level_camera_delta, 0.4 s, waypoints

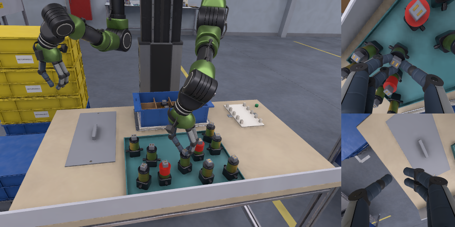R -409 339 737, 0 100 0, 96 0 -26, 21, tips 0 -20 146, 12 18 146, -12 18 146. L 70 468 550, 16 98 -12, -82 20 54, 8, tips 0 13 145, 12 -18 147, -12 -6 146. Base. Camera 561, 3 52 86, 100 -5 0

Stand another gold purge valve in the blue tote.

R501500500500501501501t500499499i500500501m500500501 L503420513501501500492t500485493i500514496m500507497 B500500500
